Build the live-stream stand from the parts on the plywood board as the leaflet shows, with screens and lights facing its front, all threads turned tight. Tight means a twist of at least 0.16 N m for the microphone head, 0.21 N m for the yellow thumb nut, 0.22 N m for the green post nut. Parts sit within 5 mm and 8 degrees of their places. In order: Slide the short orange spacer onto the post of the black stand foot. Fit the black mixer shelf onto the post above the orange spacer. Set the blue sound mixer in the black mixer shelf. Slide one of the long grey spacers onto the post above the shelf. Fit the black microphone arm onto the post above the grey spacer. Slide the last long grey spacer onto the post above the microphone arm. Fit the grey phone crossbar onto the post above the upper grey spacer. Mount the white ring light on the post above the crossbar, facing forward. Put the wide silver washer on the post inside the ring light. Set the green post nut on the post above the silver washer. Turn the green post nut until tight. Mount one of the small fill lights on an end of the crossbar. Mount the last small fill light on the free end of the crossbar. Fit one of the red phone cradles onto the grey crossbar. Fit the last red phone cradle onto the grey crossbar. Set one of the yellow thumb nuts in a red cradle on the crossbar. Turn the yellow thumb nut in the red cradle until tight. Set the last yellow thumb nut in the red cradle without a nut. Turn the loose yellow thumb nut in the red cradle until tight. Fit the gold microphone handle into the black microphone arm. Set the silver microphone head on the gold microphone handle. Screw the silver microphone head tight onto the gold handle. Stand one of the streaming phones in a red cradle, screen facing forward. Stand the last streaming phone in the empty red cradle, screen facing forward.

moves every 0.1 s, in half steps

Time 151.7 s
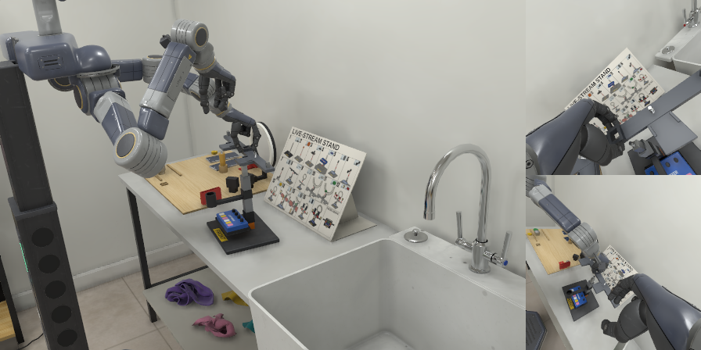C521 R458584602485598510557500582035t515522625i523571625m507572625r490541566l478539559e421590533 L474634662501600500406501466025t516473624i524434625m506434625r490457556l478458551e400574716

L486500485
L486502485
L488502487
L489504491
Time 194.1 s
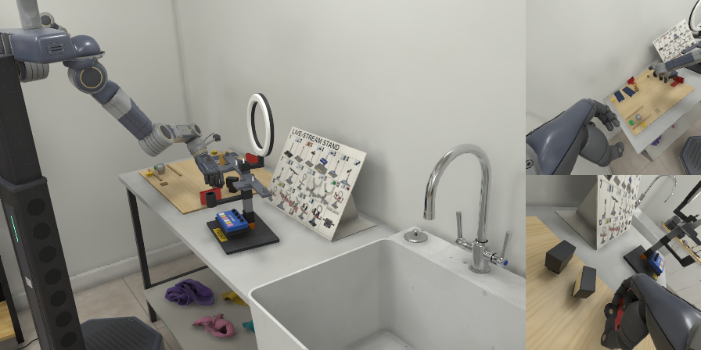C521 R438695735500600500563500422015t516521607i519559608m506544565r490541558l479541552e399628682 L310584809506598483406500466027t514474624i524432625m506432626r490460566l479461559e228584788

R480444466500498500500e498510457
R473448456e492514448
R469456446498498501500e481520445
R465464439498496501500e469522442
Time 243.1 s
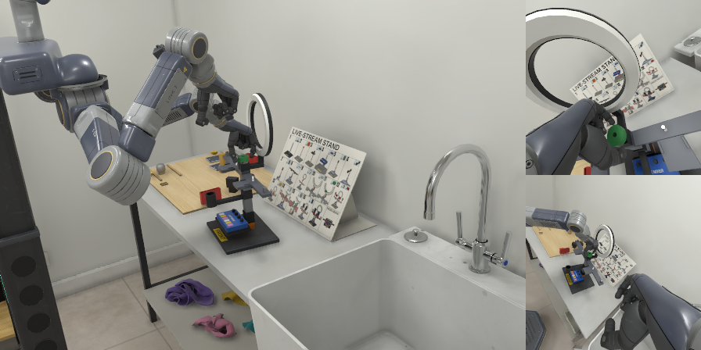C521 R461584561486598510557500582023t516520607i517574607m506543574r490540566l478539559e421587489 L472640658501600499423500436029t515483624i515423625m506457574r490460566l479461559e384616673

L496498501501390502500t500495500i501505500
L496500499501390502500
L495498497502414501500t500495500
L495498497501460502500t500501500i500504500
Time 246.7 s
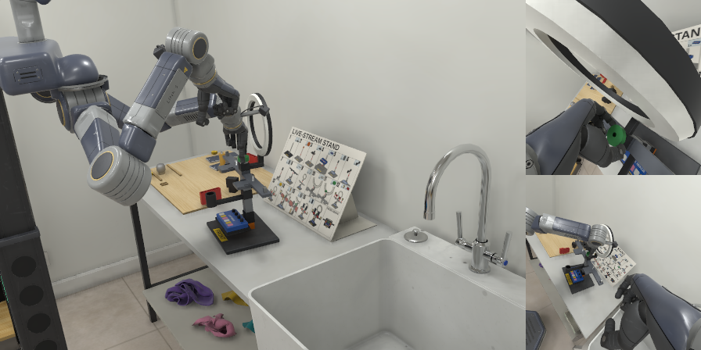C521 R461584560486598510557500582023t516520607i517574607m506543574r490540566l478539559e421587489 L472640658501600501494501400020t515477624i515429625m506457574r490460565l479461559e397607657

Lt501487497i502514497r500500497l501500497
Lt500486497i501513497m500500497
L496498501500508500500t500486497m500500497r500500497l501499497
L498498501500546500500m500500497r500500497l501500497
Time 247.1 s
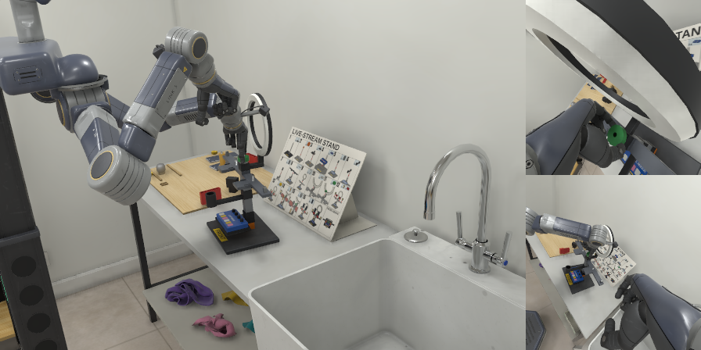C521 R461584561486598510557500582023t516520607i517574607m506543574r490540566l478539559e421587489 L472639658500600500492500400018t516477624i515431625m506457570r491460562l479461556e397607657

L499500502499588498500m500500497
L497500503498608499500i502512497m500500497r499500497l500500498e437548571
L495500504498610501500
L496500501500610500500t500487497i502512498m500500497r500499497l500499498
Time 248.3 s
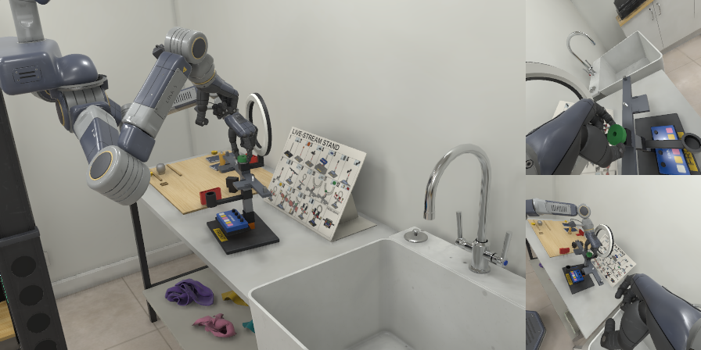C521 R461584561486598510557500582023t516520607i517574607m506543574r490540566l478539559e421587489 L471640658500600501435499576019t516476624i515428625m507456564r491459557l479459551e383608684

Lt500503500i500498500
L496498501498472501500t499504500i500497500
L494500502500424500500t499505500i500495500m500500504r499501504l501500502
L494500500500400500500m500500506l500500503
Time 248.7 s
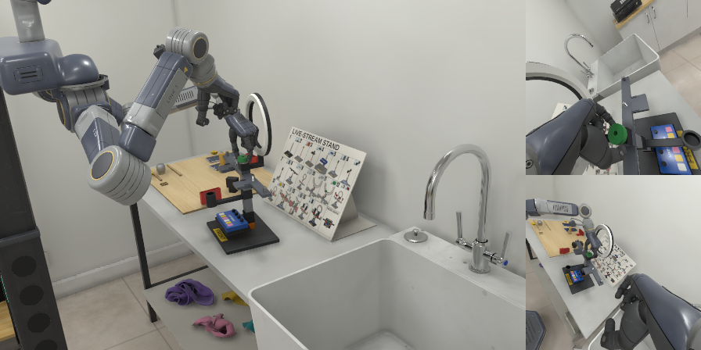C521 R461584561486598510557500582023t516520607i517574607m506543574r490540566l478539559e421587489 L472640659500600500424500565025t516481624i515425625m507457565r491459557l479460552e380611684

L496496499500396500500m500500506l500501503e469538492
L498498499500396500500m500500506r500500505l501502503
L499500498500396500500l501502503
L499500498500394500500m500500503r500500504
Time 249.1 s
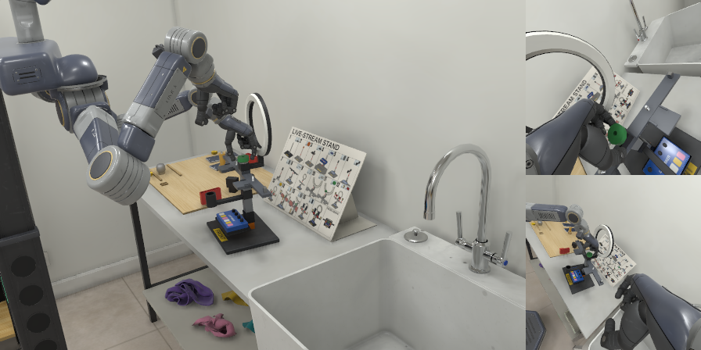C521 R461584561486598510557500582023t516520607i517574607m506543574r490540566l478539559e421587489 L471640658500600499400500492028t516483624i515423625m507457573r490460563l479462557e376618680

L500500500502392499500
L498498501502390501500r500500502l500499501e557478449
L496498501501388502500
L498498501502388501500t499495500i500505500l500499502
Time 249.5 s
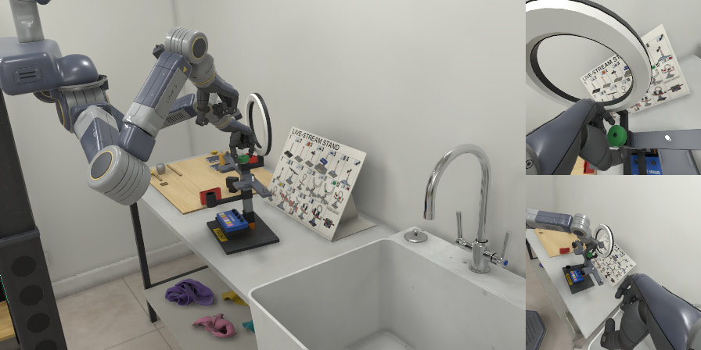C521 R461584561486598510557500582023t516520607i517574607m506543574r490540566l478539559e421587489 L472640658501600499439500421029t515483624i515423625m507457574r490460566l479461558e387615669

L498498501502390501500
L496498499501416502500t500495500i500505500
L493498498501460502500t500499500i500501500
L494498502t501495499i501506499m500500499r500500499l500500499
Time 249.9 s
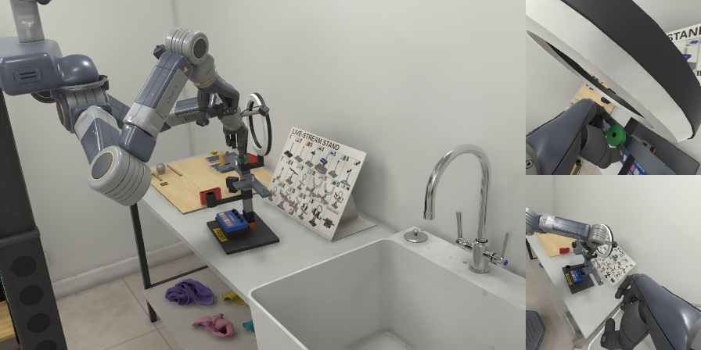C521 R461584560486598510557500582023t516520607i517574607m506543574r490540566l478539559e421587489 L472640658501600500493500400021t515479624i515428625m507457574r490460566l479461560e397607657

L497498503500502500500t501490498i501511498m500500497r500500497l500500497
L496498501500528500500t500499500i500501500m500500501r499500500l500500499e489510522
L496498501500568500500t500495499i500504499m499500500r500500499
L496500501500596500500t500489498i501510498m500500498r500499498l500499498
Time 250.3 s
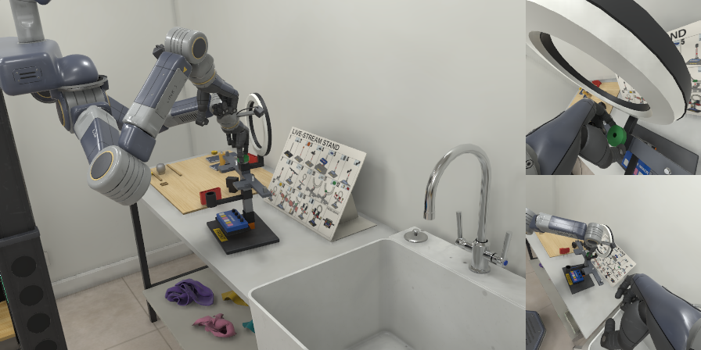C521 R461584561486598510557500582023t516520607i517574607m506543574r490540566l478539559e421587489 L472640658500600500469500405020t516478624i515430625m506457573r490460565l479461558e393611663

L496500501500608500500t500486497i502513497r500500497l501500497
L496498501500610500500m500500497r500500497l501499497e437530565
L496498501500610500500t499486497i502513497m500500497r500500497l501499498
L496498501498610501500m500500497l500499498
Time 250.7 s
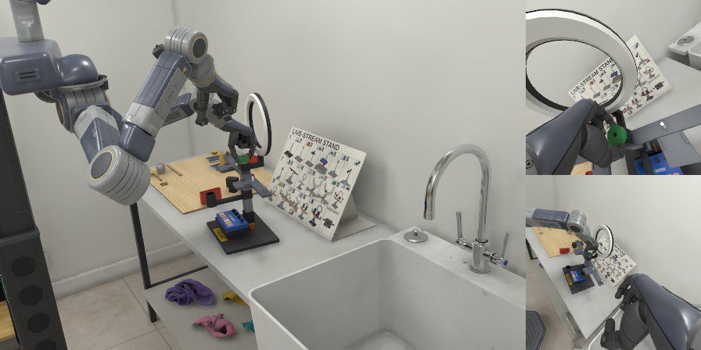C521 R461584561486598510557500582023t516520607i517574607m506543574r490540566l478539559e421587489 L472640658500600500409500458018t516477624i515431625m506457569r490460562l479460555e380618676

L496498501498608499500m500500497r500500497l500500498
L497498503498606499500
L497498503498604499500t499488497m500500497r500499497l500499498
L497498503498604499500t499493499i501508499m500500499r500500499l500499499
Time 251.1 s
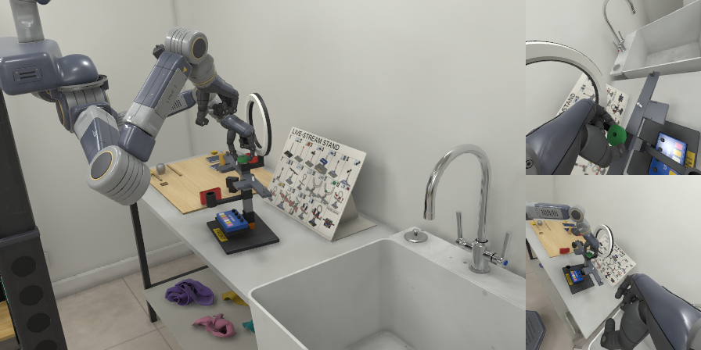C521 R461584561486598510557500582023t516520607i517574607m506543574r490540566l478539559e421587488 L472640658500600500407499536018t516476624i515430625m506457566r490460559l479460553e377615684

L497498503498606501500t500499500i500501500m500500501r500500501l500500501
L497498503498592499500t500501500i500499500
L499496502498552499500t499503500i500498500
Lt499504500i501498500
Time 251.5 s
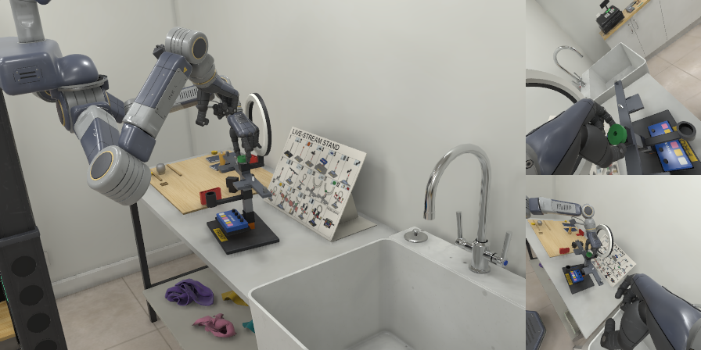C521 R461584561486598510557500582023t516520607i517574607m506543574r490540566l478539559e421587489 L472640658500600500444500583020t517477624i515428625m506457567r490460559l478460554e385606684

Lt499505500i501496500m500500501r500500501l500500501
Lt499504500i500496500m500500504r500500503l501501502
Lm500500505r500500504l501502503
Lm500500505r500500504l501502503
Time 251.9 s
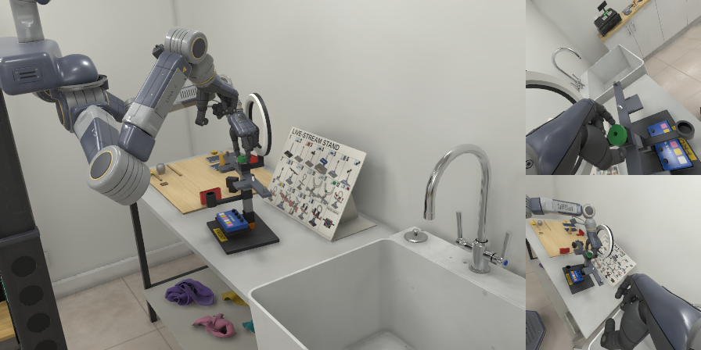C521 R461584561486598510557500582023t516520607i517574607m506543574r490540566l478539559e421587489 L472639658500600500446500584028t516483624i515423626m506457570r490460562l479461556e386605684

L496502501500470500500e480516510
L496502501500426500500m500500502r500500502l500500502
L494500500500402500500
L495496497500400500500r500500501
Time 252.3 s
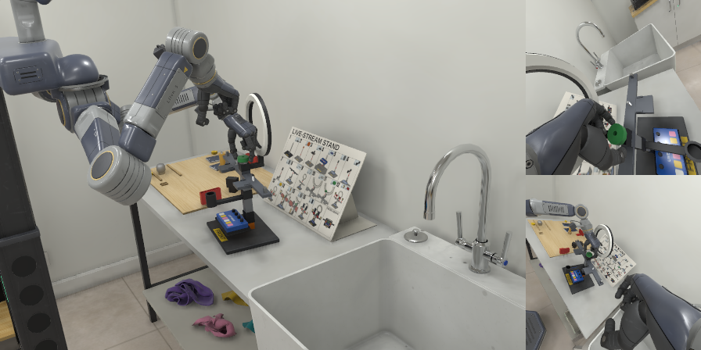C521 R461584561486598510557500582023t516520607i517574607m506543574r490540566l478539559e421587489 L472640659500600500414500551028t515483624i515423625m506457574r491460565l479462558e378613685

L497498497500400500500l500499501
L498500499500396500500
L500500500500394500500
L500500500502392499500
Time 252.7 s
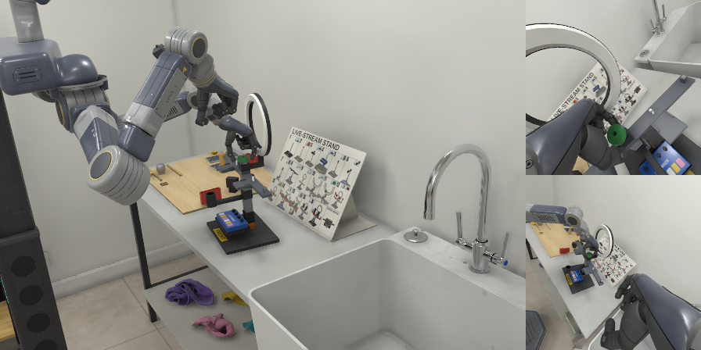C521 R461584561486598510557500582023t516520607i517574607m506543574r490540566l478539559e421587489 L471640658500600499403500476028t515483624i515423625m506457574r491460566l479461559e378618679

L498498501502390501500e555482452
L496498501502390501500
L496498501502390501500t500495500i500505500
L496498501501390502500
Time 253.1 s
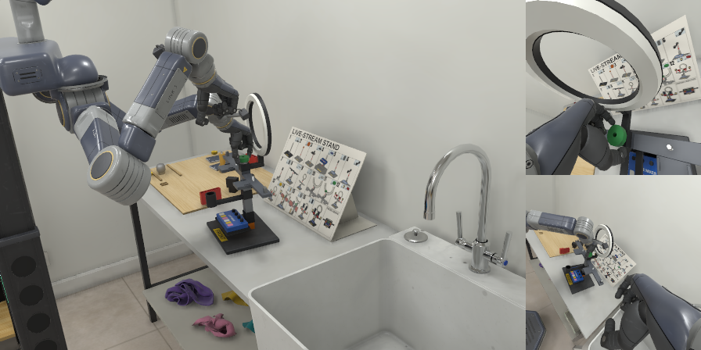C521 R461584561486598510557500582023t516520607i517574607m506543574r490540566l478539559e421587489 L472640658501600499452500412027t515482624i515424626m506457574r491460566l479461559e390613667

L496498499501406502500i500505500
L495498497502450501500t499500500i500501500
Lt500495499i500506499
Lt500490498i501511498m500500497r500500497l500500498
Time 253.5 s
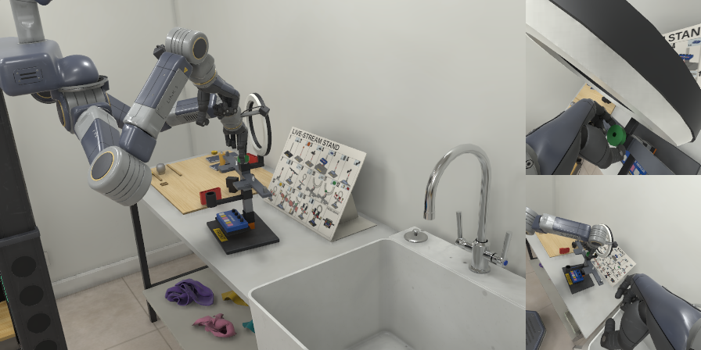C521 R461584560486598510557500582023t516520607i517574607m506543574r490540566l478539559e421587489 L472640658501600501494501400021t515479624i515428625m506457574r491460566l479461559e397607658

L494498502500520500500t501486497i502515496e492504517
L496500501500560500500i502513497m500500497l501500497
L498500501498594501500t500486497i502514497m500500497r500500497
L496498501498606501500m500500497l501499498
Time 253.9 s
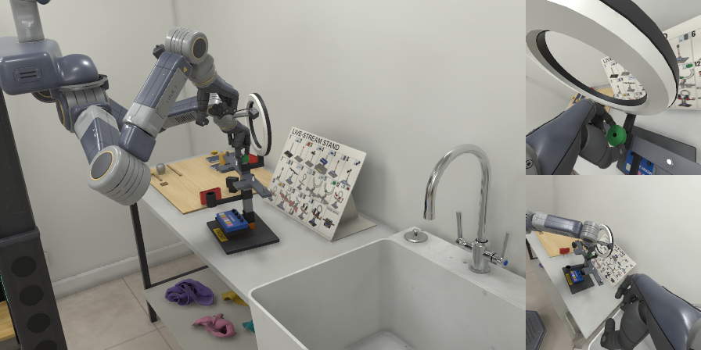C521 R461584561486598510557500582023t516520607i517574607m506543574r490540566l478539559e421587489 L472640658500600500455500411018t516477624i515431625m507457570r491460562l479461557e391613666

L496498501500610500500m500500497r499500497l500500498e438532567
L496500501500610500500m500500497r499500497l500500498
L496498501499608498500
L496498499498608499500t498488498i501513497m500500497r500499497l500499498
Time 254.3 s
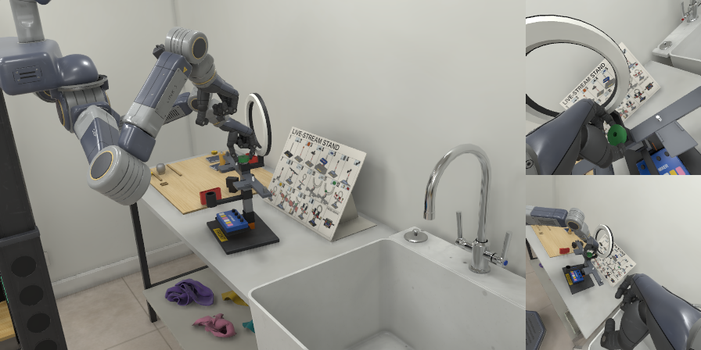C521 R461584561486598510557500582023t516520607i517574607m506543574r490540566l478539559e421587489 L472640658500600500404500473018t517477624i515430625m507457566r490460559l479460554e378618679

L496498501498606501500
L496498501498604501500t498490498i502512497m500499498l500499498
L496500501498604501500t499493498i502509498
L497500503498606501500t500498500i501503500m500500501r500500501l500500501
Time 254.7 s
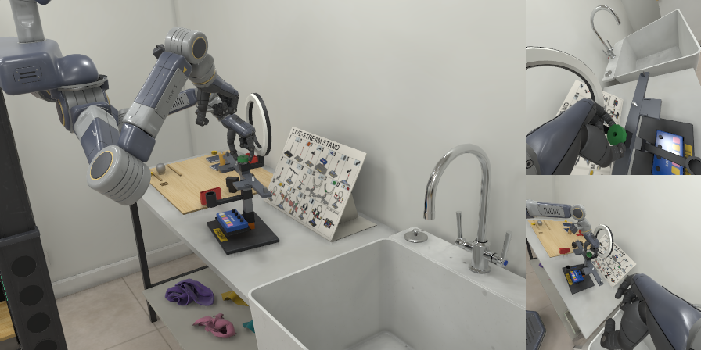C521 R461584561486598510557500582023t516520607i517574607m506543574r490540566l478539559e421587488 L472640658500600501414499550019t517476624i514429625m507456564r490459557l478459552e378613685

L496498501498598501500t500501500i500499500
L496498499498560499500t499503500i500498500
L496498499498512499500t498503500i500498500e511486503
L496498501498456501500t499504500i500496500
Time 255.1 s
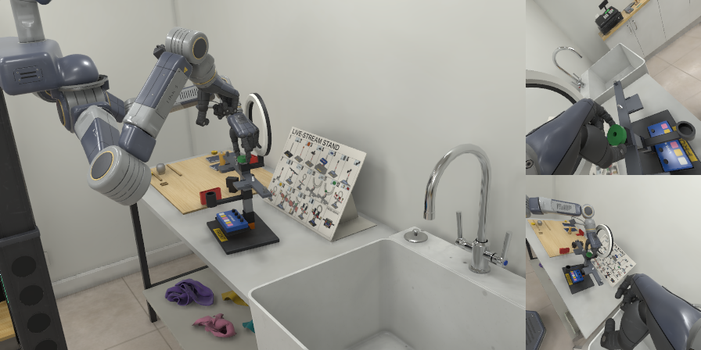C521 R461584561486598510557500582023t516520607i517574607m506543574r490540566l478539559e421587489 L472640658500600500443500582022t517479624i514427625m507457565r490459558l478459553e384606685

L496498501501414502500t498505500i500496500m500500504r500500502l501501503
L496498499500398500500t499503500i501497500m500500506l501501504e461560480
L498498499499396498500t499502500m500500506r500499504
L498500501500396500500m500500505r500500504l500501503
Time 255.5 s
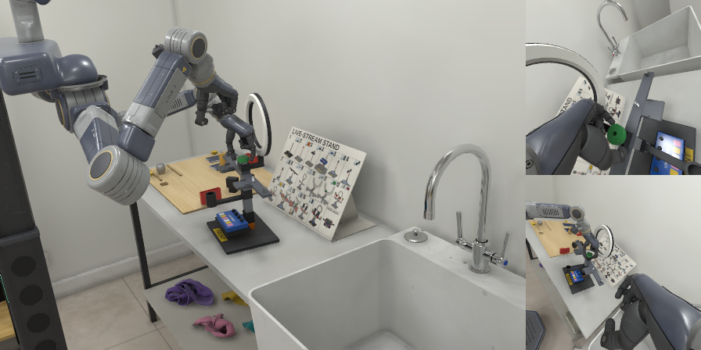C521 R461584561486598510557500582023t516520607i517574607m506543574r490540566l478539559e421587488 L471640658500600499403500525028t516483624i515423626m507457571r490459561l479460557e376617683

L500500500500396500500l500500502
L498500501502392499500m500500502l500500502
L498498501502390501500r500500502l500500501
L498498501501390502500
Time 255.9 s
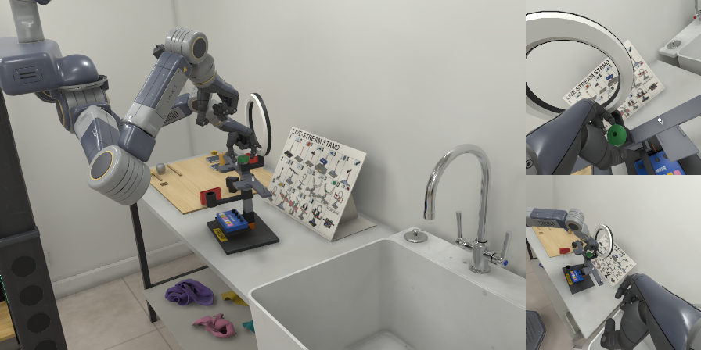C521 R461584561486598510557500582023t516520607i517574607m506543574r490540566l478539559e421587489 L472640658501600499415500447029t516483624i515423626m507457574r490459564l479461559e381619673

L498498501502390501500t500497500i500503500r500500502e566462440
L496498501502390501500t500495500i500505500
L496498501502392501500i500505500
L495498497501426502500t499496500i500505500
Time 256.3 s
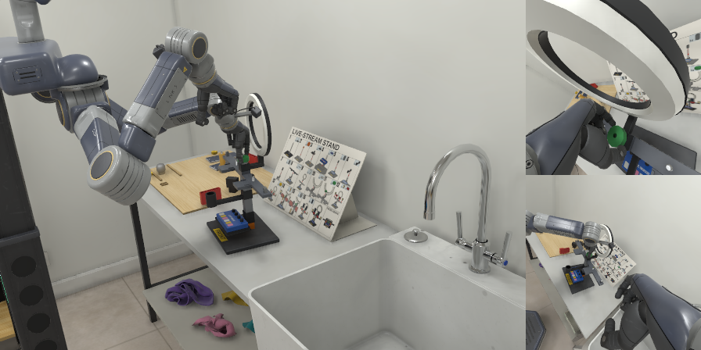C521 R461584561486598510557500582023t516520607i517574607m506543574r490540566l478539559e421587489 L472640659501600500481500402023t515480624i515427626m507457574r490459566l478461559e395610659

L495498497501472502500t500499500i500502500
Lt500494499i500507499m500500499r500500499
L494498502500500500500t501490498i501511498m500500497r500500497l501500497
Lt500494499i500506499
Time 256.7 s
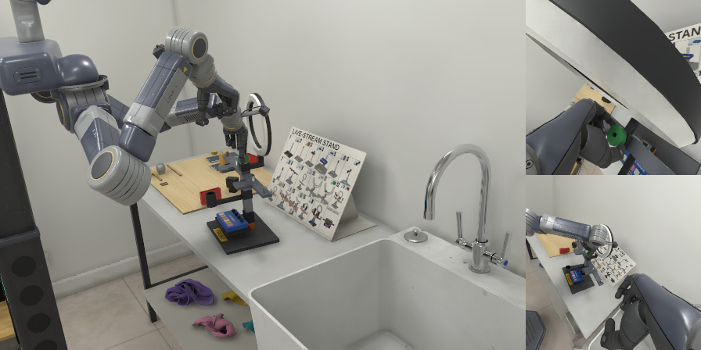C521 R461584561486598510557500582023t516520607i517574607m506543574r490540566l478539559e421587489 L472640658501600500494500400020t515478624i515430626m507457573r490459565l479461559e397607657

L496498499500502500500t500492499i501507499m500500497r500500497
L496498501500530500500t500491498i501509498m500500497r500500497l500500498
L497498503500566500500m500500497l500500498
L495500504500586500500m500500497r500500497l500499498e451540561
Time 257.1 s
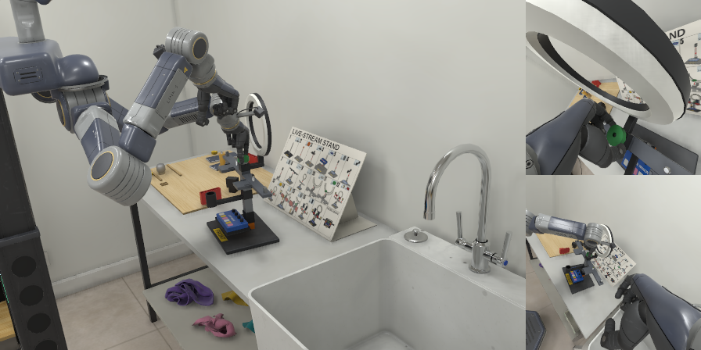C521 R461584560486598510557500582023t516520607i517574607m506543574r490540566l478539559e421587488 L472640658500600500470500405018t516477624i515431625m507457569r490460561l479461555e393612661

L495500504500590500500t499495499i501505499
L496498501500590500500t498498500i500502500m499500500r500500499l501500500
L498498501499588498500t498501500i500499500m500500502r500500502l500501501
L500498500499560498500t498502500i501498500r500500502
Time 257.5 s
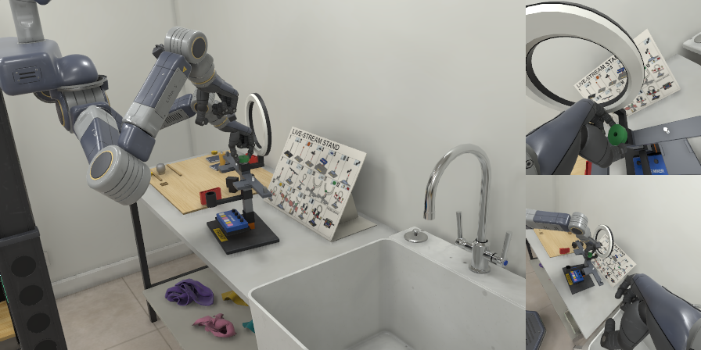C521 R461584561486598510557500582023t516520607i517574607m506543574r490540566l478539559e421587489 L471640658500600500417500445021t518478624i515429626m506457568r491460560l479460555e382619673

L498498501499524498500t498502500i501498500
Lt499503500i500496500
Lt499505500i500495500m500500502r500500502l500500502
Lt499503500m500500504l500500503
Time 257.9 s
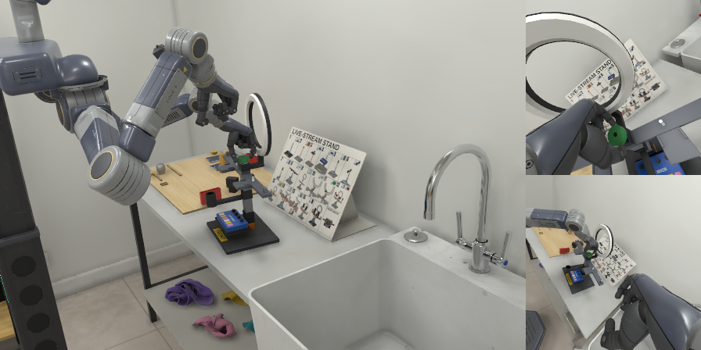C521 R461584560486598510557500582023t516520607i517574607m506543574r490540566l478539559e421587489 L472640658501600500411501454026t516482624i515425626m507457569r491460562l479461556e380619674

L496500501498498501500t499502500i500498500
L496500501498470501500m500500503r500500502
L498500501500432500500l501500502e540478470
L499498498502414501500r500500502
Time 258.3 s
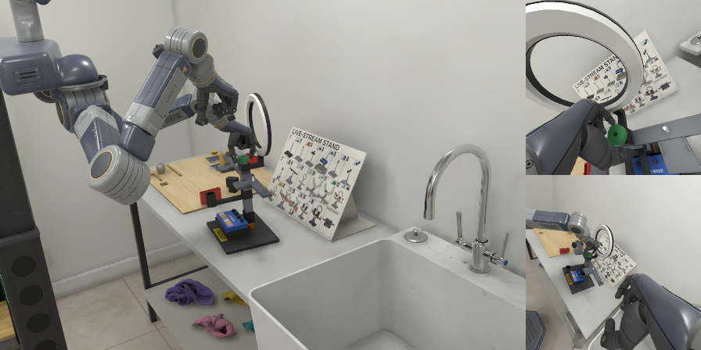C521 R461584561486599510557500582023t516520607i517574607m506543574r490540566l478539559e421587489 L472640658500600499425500434028t515483624i515423626m507457573r491460564l479461558e384618671

L499496498502410501500t500497500i500503500
L498498499500410500500t500495500i500505500
L496498501500412500500i500505500
L494498502502442499500t500496500i500505500
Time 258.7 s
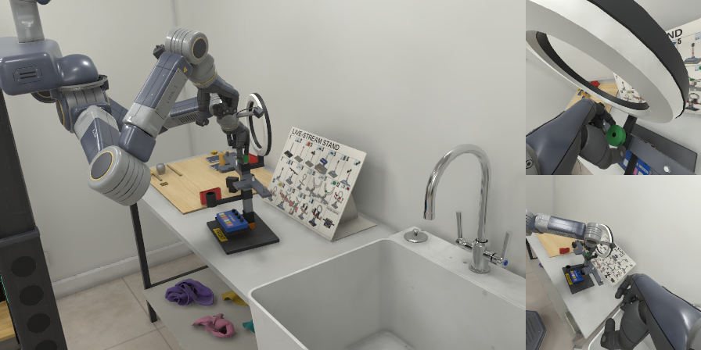C521 R461584560486598510557500582023t516520607i517574607m506543574r490540566l478539559e421587489 L472640658500600500484500401023t515480624i515427626m507457574r491460566l479461560e396609658

L496498501502478499500t500496500i500505500
L496498501500498500500t500496500i500501500
L496498501500506500500t500492498i501509498l500500499
L496500501500532500500t501482496i502519495m500500497r499500497l500500498
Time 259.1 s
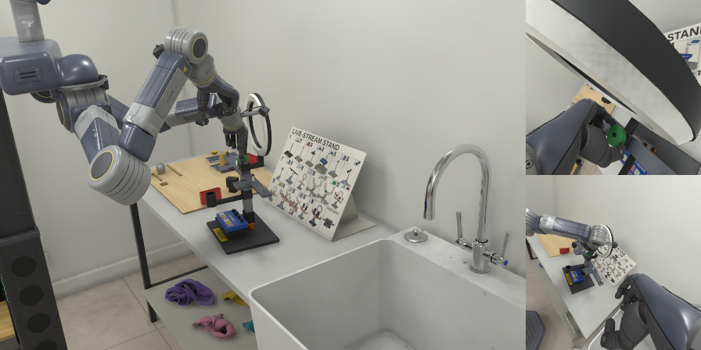C521 R461584561486598510557500582023t516520607i517574607m506543574r490540566l478539559e421587489 L472640658500600500492500400020t516478625i515429626m507457574r491460566l479461560e397608657

L496498501500562500500t502473491i504528490l500500497e463534547
L494498502500554500500t501473491m500500497
Lt499472491i504528490m500500497r500500497l501499497
Lt496472491m500500497
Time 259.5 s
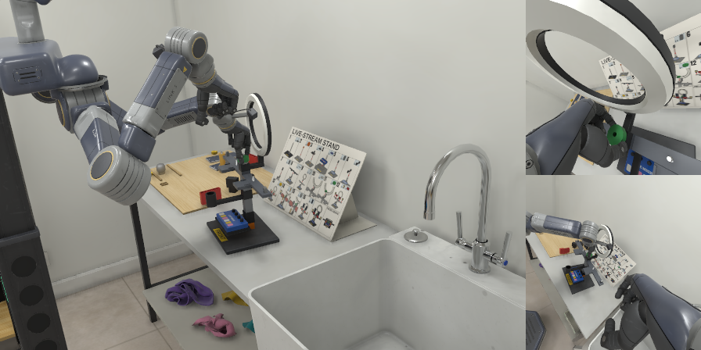C521 R461584561486598510557500582023t516520607i517574607m506543574r490540566l478539559e421587488 L472640658500600500461500408017t521476624i516431625m507457570r490460562l479461556e392613663

Lm500500497r500500497l501499498
L496498501500502500500t495475492i505525492m500500497r500499497l500500498
L494498502500512500500t494477493i504523493m500500497l500500498
L494498502499524498500t494479494i504522493m500500497r500499497l500500498
